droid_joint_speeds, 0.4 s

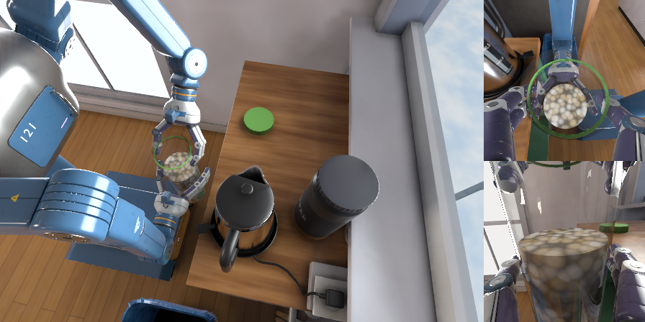R joints 105 -8 104 98 -90 -90, 441 49 11, 1 100 -3, 100 -1 0, 126, tips 0 -74 146, 12 74 146, -12 74 146. L joints 150 -6 121 67 -55 -56, 446 45 113, -6 -69 -72, -100 9 -1, 90, tips 0 58 145, 12 -50 147, -12 -49 147. Torso joints 757. Camera 676 -246 722, -8 45 -89, 98 19 0

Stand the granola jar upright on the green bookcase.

[0.01, 0.40, 0.04, -0.39, 0.10, -0.03, 0.00, 0.000, 0.000, 0.000, 0.000, 0.000, 0.000, 0.000, 0.000, 0.000, 0.08, 0.38, 0.00, -0.49, 0.10, 0.19, 0.40, 0.000, 0.000, 0.000, 0.000, 0.000, 0.000, 0.000, 0.000, 0.000, 0.000]
